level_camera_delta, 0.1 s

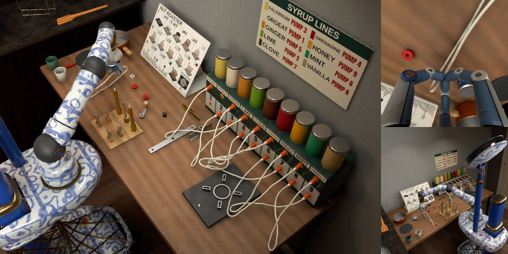R -375 1253 1449, 2 100 5, -69 -2 72, 3, tips 0 -10 133, 8 6 134, -7 5 133. Base. Camera 1324, 0 76 65, 100 0 0

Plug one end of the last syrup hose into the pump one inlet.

R486461490505499499497t500506496i494495495m505496496
